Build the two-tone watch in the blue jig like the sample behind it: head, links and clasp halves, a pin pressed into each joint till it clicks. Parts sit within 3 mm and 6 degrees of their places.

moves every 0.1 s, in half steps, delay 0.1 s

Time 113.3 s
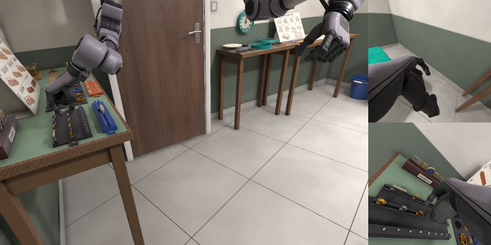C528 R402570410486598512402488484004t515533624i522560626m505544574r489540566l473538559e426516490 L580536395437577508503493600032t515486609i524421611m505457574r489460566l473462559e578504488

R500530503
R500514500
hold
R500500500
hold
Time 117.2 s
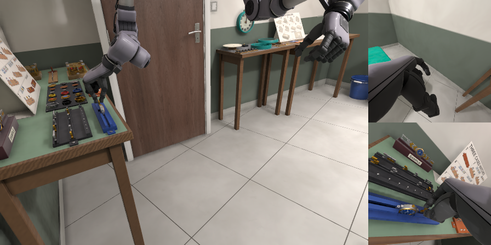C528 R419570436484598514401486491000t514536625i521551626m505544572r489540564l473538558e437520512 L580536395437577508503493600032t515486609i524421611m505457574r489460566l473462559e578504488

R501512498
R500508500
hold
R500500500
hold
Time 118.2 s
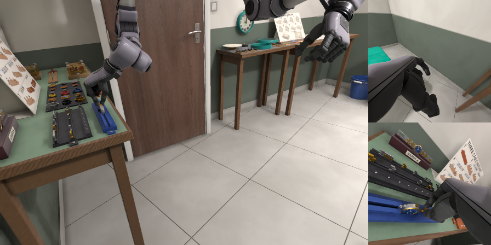C528 R419573435483598515401484495000t514536625i521551626m505544572r489540564l473538558e439520510 L580536395437577508503493600032t515486609i524421611m505457574r489460566l473462559e578504488

Rt500501500
Rt500499500
hold
Ri500502501
Rt500499500i500503501
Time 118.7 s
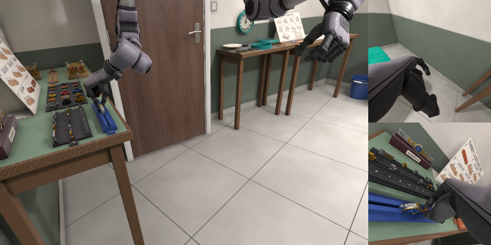C528 R419574435483597515401484495000t514533625i521550625m505544572r489540564l473538558e440521510 L580536395437577508503493600032t515486609i524421611m505457574r489460566l473462559e578504488

Rt500497499i500506501
Rt501494499i501511500m500500501r500500501
Rt501496500i501513501l500500501
Rt501499500i501507499m500500501r500500501
Rt500502500i500501499m500500501r500500501l500500501
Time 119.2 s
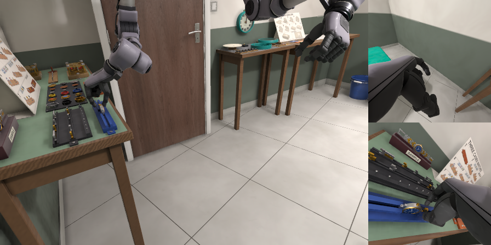C528 R419574435483598515401484495009t515529624i522562627m505543573r489540565l473538558e440521510 L580536395437577508503493600032t515486609i524421611m505457574r489460566l473462559e578504488

Rt500503500l500500501
R498498499t500503500
R495482496
R483468490
R453476476500496497500
R425490460500492497500
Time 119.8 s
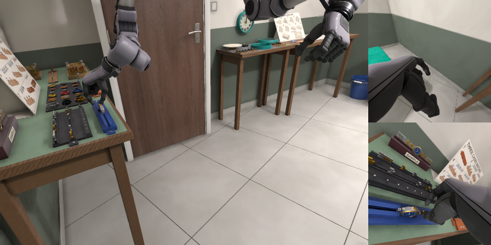C528 R418570434483598514401484495005t515532624i522561626m505543574r489540566l473538559e437520509 L580536395437577508503493600032t515486609i524421611m505457574r489460566l473462559e578504488

R410496451498490496500
R414500452498490496500
R436512465
R465524480498496499500
R487534491
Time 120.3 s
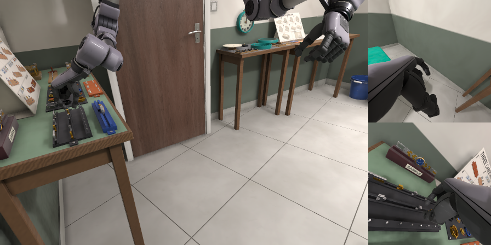C528 R398570423485598513402487488005t515533624i522561626m505543574r489540566l473538559e418514501 L579536395437577508503493600032t515486609i524421611m505457574r489460566l473462559e578504488

R497534498
R502522501
hold
R500500500
hold
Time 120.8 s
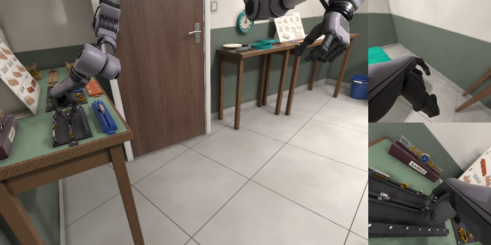C528 R396576422486598512402487487005t515533624i522561626m505543574r489540566l473538559e420514499 L580536395437577508503493600032t515486609i524421611m505457574r489460566l473462559e578504488

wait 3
Rt500503500i500497500
Rt500505500i499495500
Ri499495500
Rt500505500i499494500
Rt500505500i499494500
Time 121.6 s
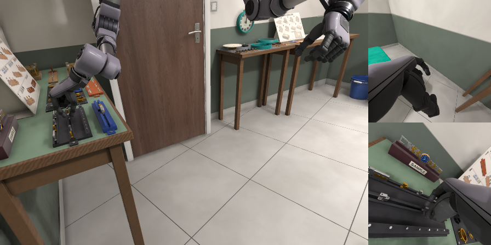C528 R396576422486598512402487487000t515537624i521556626m505543574r489540566l473538559e420514499 L580536395437577508503493600032t515486609i524421611m505457574r489460566l473462559e578504488

Rt500503500
Rt501501499i500497498m500500499l500500499
Ri500498498r500500499
Ri500499499m500500498
Ri500501499r500500498l500500499
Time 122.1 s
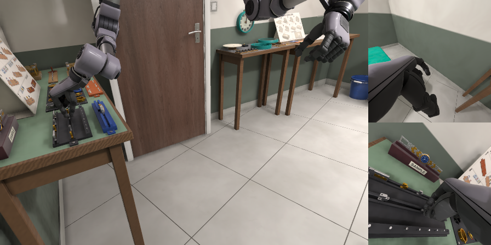C528 R396576422486598512402487487000t514536625i521552626m505544573r489540566l473538559e420514499 L580536395437577508503493600032t515486609i524421611m505457574r489460566l473462559e578504488

hold
hold
R500482500
R502464501
R515458506
R534466515
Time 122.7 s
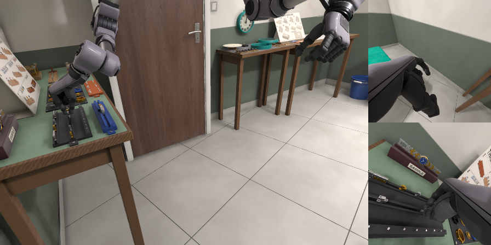C528 R396572422486598512402487487000t515536625i521551626m505544572r489540564l473538558e418514500 L580536395437577508503493600032t515486609i524421611m505457574r489460566l473462559e578504488

R559482531
R573494549
R571502562
R560504564
R540508550
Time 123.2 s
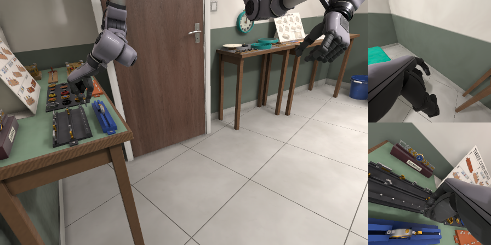C528 R411568432485598512402487487000t515536625i521551626m505544572r489540564l473538558e427517510 L580536395437577508503493600032t515486609i524421611m505457574r489460566l473462559e578504488

R523512529
R512510511
R503504502
hold
hold
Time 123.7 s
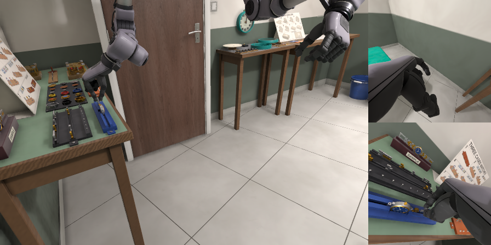C528 R417570440485598512402487487000t515536625i521551626m505544572r489540564l473538558e434518517 L580536395437577508503493600032t515486609i524421611m505457574r489460566l473462559e578504488

hold
hold
hold
hold
R500508500500502503500
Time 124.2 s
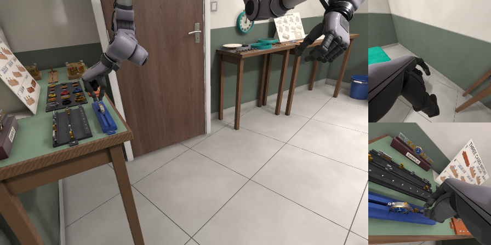C528 R417570440486598512402487487000t515536625i521551626m505544572r489540564l473538558e434518517 L580536395437577508503493600032t515486609i524421611m505457574r489460566l473462559e578504488

R500514500500504507500
R500516500
R500512500499502502500
R500506500
hold
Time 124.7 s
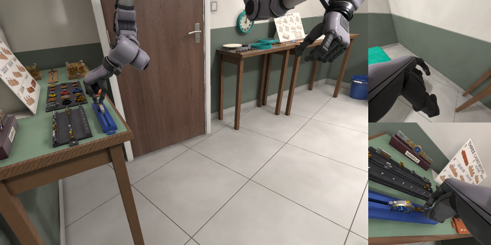C528 R417573440483598512402484489000t515536625i521551626m505544572r489540564l473538558e436519517 L580536395437577508503493600032t515486609i524421611m505457574r489460566l473462559e578504488

hold
hold
hold
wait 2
R500506500
R500512500t500503499
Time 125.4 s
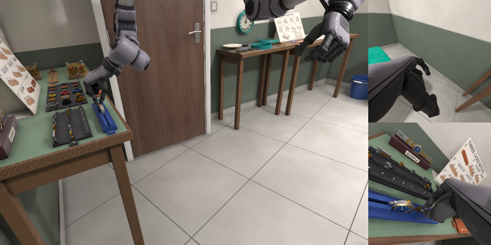C528 R417573440483598512402484489000t515536625i521551626m505544572r489540564l473538558e436519517 L580536395437577508503493600032t515486609i524421611m505457574r489460566l473462559e578504488

Rt500501500i500501500
Rt500499500
R499502502
Rt501498500i500502501
Ri500503501
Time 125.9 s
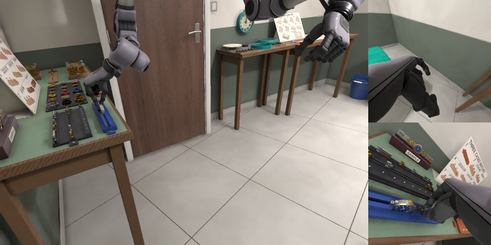C528 R417574439483598512402484489000t514535625i521550626m505544572r489540564l473538558e436519516 L580536395437577508503493600032t515486609i524421611m505457574r489460566l473462559e578504488

Rt501496500i501505501
Rt501492500i501511500m500500501r500500501
Rt501490500l500500501
Rt501493500i501506499m500500502r500500502
Rt500501500l500500501
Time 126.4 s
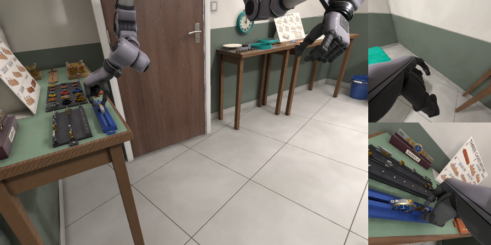C528 R417574440483598512402484489010t515527624i522561626m505543573r489540565l473537558e436519516 L580536395437577508503493600032t515486609i524421611m505457574r489460566l473462559e578504488

Rt500504500l500500501
R500498500t500505500i500499499
R498484499t500504500i500499500
R491470498
R466474492
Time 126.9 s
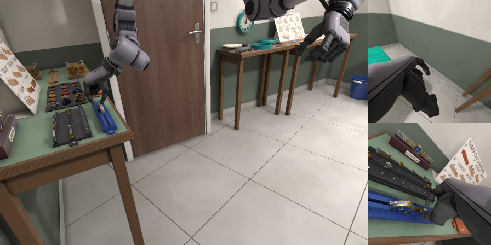C528 R417572439483598512402484489006t515532624i522561626m505543574r489540566l473538559e436519517 L580536395437577508503493600032t515486609i524421611m505457574r489460566l473462559e578504488

R439484485501498498500
R418492480
R412498478500498497500
R418502480500498497500
R429504482500498497500
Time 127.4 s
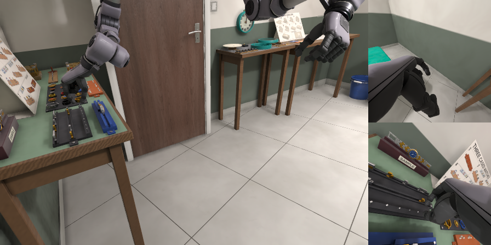C528 R399569435484598512402486488005t515532624i522560626m505543574r489540566l473538559e417513512 L580536395437577508503493600032t515486609i524421611m505457574r489460566l473462559e578504488

R454514488
R476526495
R496532499
R500530500
R500518500
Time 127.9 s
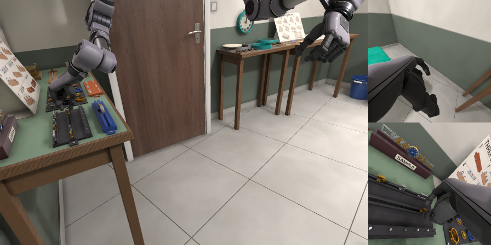C528 R390575432485598512402487487005t515532624i522560626m505543574r489540566l473538559e410509509 L580536395437577508503493600032t515486609i524421611m505457574r489460566l473462559e578504488

hold
hold
hold
R500500500501500498500
hold
hold
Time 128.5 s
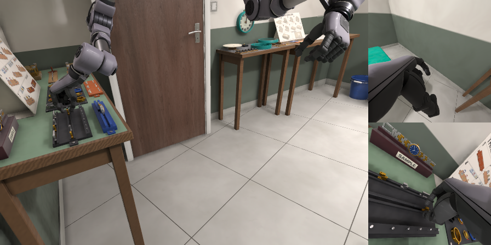C528 R390576433486598512402487487005t515532624i522560626m505543574r489540566l473538559e411510509 L580536395437577508503493600032t515486609i524421611m505457574r489460566l473462559e578504488

hold
Rt500501500i500497499
Rt500504500i500494499
hold
Rt500504500i500496500
Rt500504500i500497500
Rt500504500i500496500
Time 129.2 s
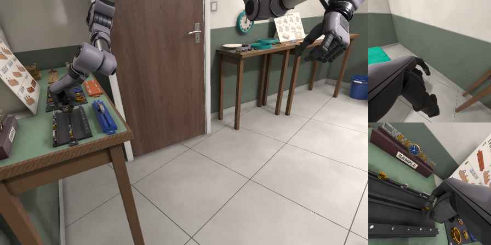C528 R390576432486598512402487487000t515536624i521555625m505543574r489540566l473538559e411510509 L580536395437577508503493600032t515486609i524421611m505457574r489460566l473462559e578504488

Rt500501500i500499500
Rt500501499i500499499m500500499r500500499l500500499
hold
Rm500500498
Rr500500499l500500499
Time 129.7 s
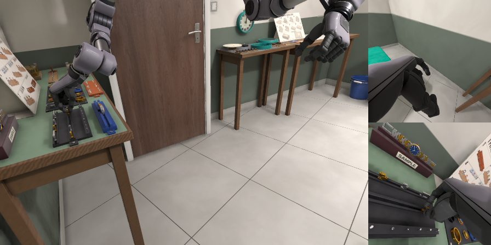C528 R390576432486598512402487487000t515537624i521554625m505544573r489540565l473538559e411510509 L580536395437577508503493600032t515486609i524421611m505457574r489460566l473462559e578504488

hold
hold
R500480500
R503462502
R515458506
R534468515t501501500
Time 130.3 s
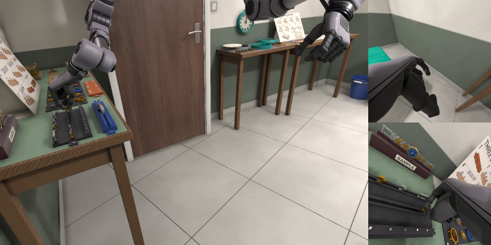C528 R390572433486598512402487487000t515537624i521554625m505544572r489540564l473538558e409508509 L580536395437577508503493600032t515486609i524421611m505457574r489460566l473462559e578504488

R561482525
R580494534
R587502537
R581504535
R557508524
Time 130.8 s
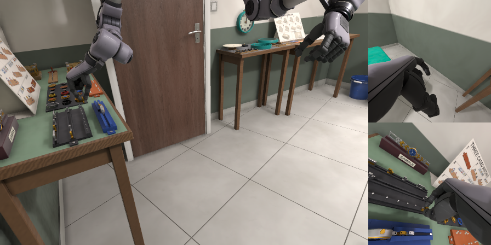C528 R407568440486598512402487487000t515537624i521554625m505544572r489540564l473538558e421514517 L580536395437577508503493600032t515486609i524421611m505457574r489460566l473462559e578504488

R532514514
R514512505
hold
hold
hold
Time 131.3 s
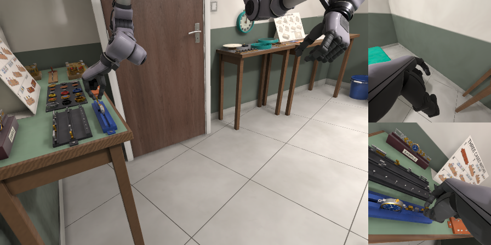C528 R415570444486598512402487487000t515537624i521554625m505544572r489540564l473538558e431517521 L580536395437577508503493600032t515486609i524421611m505457574r489460566l473462559e578504488

hold
hold
Rt500501500
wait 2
R503508500503496500500t500502499
R503514500504494501500
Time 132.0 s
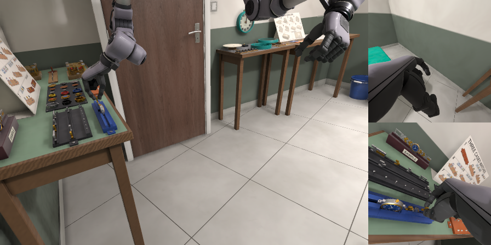C528 R415570444486598512402487487000t515537625i521554625m505544572r489540564l473538558e431517521 L580536395437577508503493600032t515486609i524421611m505457574r489460566l473462559e578504488

R503516500504496501500
R500512500t500501500
R500506500
R500502500
hold
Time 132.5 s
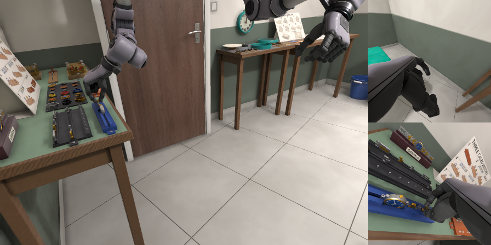C528 R416573444485598514402488484000t515537624i521554625m505543572r489540564l473538558e432517521 L580536395437577508503493600032t515486609i524421611m505457574r489460566l473462559e578504488

hold
hold
hold
hold
R500506500
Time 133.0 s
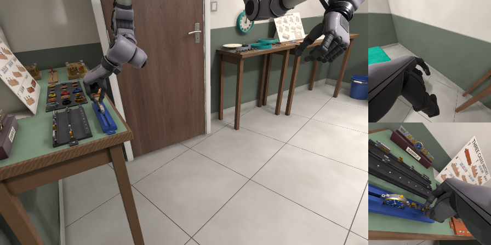C528 R416573444485598514402488484000t515537624i521554625m505544572r489540564l473538558e432517520 L580536395437577508503493600032t515486609i524421611m505457574r489460566l473462559e578504488

R500510500i500499500
R500508500t500501500
Rt500499500i500501500
hold
Rt500498500i500501500
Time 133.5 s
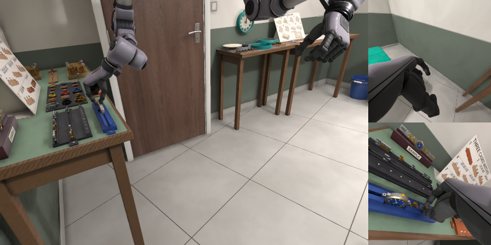C528 R416575444485598514402488484000t515537624i521555625m505544572r489540564l473538558e433517520 L580536395437577508503493600032t515486609i524421611m505457574r489460566l473462559e578504488

Rt500498500i500502500
Rt500496500i500504500m500500501r500500501l500500501
Rt500497500i500504500
Ri500503500m500500502r500500501l500500501
Rr500500501l500500501
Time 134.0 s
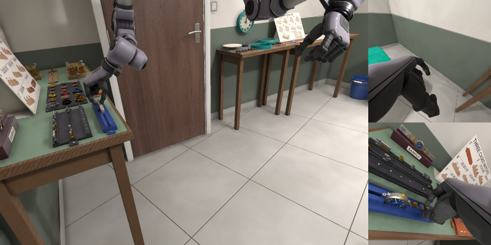C528 R416575444485598514402488484003t515533624i521558625m505543573r489540565l473537559e433517520 L580536395437577508503493600032t515486609i524421611m505457574r489460566l473462559e578504488

R500498500
R498482499
R491468498
R465472494
R437484488497502500500
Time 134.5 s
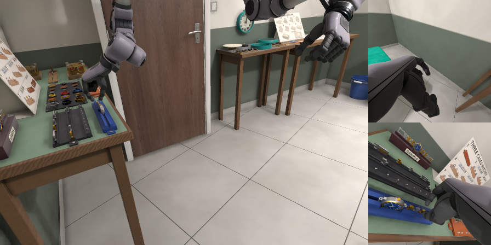C528 R414570443485598514402488484004t515532624i522560625m505543574r489540566l473537559e431517521 L580536395437577508503493600032t515486609i524421611m505457574r489460566l473462559e578504488

R416494486
R410498484497502500500
R416500483
R423502486497502500500
R452514492
